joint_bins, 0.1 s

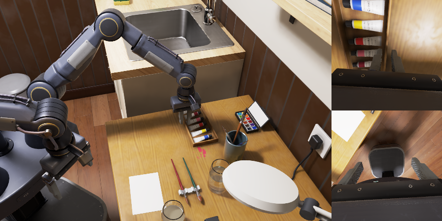R joints -40 26 -6 94 -15 72 40, 404 -28 224, 0 0 -100, 0 -100 0, 110. L joints 29 38 -2 78 -20 55 -66, 485 479 42, 0 0 -100, -71 -70 0, 20. Torso joints 426. Camera 856 -296 897, -37 63 -68, 86 50 -1

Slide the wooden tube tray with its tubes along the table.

128 128 128 128 128 128 128 255 128 129 128 129 128 126 128 46 128
